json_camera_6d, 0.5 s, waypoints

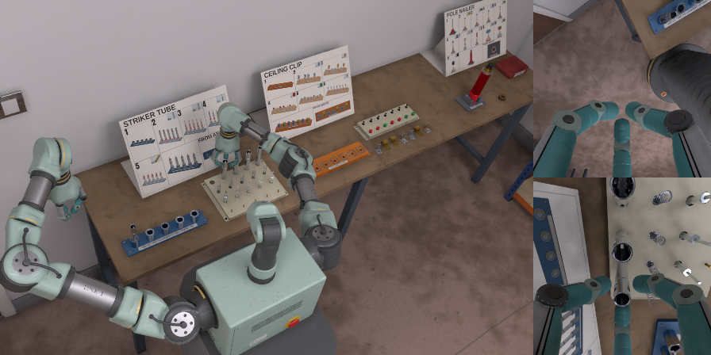R -149 -60 2050, -11 62 78, 3 78 -62, 28, tips 0 -22 146, 19 11 146, -19 11 146. L -536 91 1518, -11 62 78, 85 -35 40, 9, tips 0 13 147, 11 -6 146, -11 -6 147. Base. Camera 1687, 11 -62 -78
{"right": {"position": [-0.149, -0.060, 2.050], "rotation": [0.993, 0.045, 0.108, 0.032, 0.783, -0.621], "gripper": 0.028, "thumb": [0.000, -0.022, 0.146], "index": [0.019, 0.011, 0.146], "middle": [-0.019, 0.011, 0.146]}, "left": {"position": [-0.536, 0.091, 1.518], "rotation": [-0.519, -0.704, 0.485, 0.847, -0.349, 0.401], "gripper": 0.009, "thumb": [0.000, 0.013, 0.147], "index": [0.011, -0.006, 0.146], "middle": [-0.011, -0.006, 0.147]}, "base": [0.000, 0.000, 0.000]}

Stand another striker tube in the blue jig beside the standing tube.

{"right": {"position": [-0.151, -0.052, 2.059], "rotation": [0.993, 0.046, 0.109, 0.031, 0.785, -0.619], "gripper": 0.026, "thumb": [0.000, -0.020, 0.146], "index": [0.017, 0.010, 0.146], "middle": [-0.017, 0.010, 0.146]}, "left": {"position": [-0.536, 0.091, 1.518], "rotation": [-0.519, -0.704, 0.484, 0.847, -0.349, 0.401], "gripper": 0.010, "thumb": [0.000, 0.013, 0.147], "index": [0.011, -0.007, 0.147], "middle": [-0.011, -0.007, 0.147]}, "base": [0.000, 0.000, 0.000]}
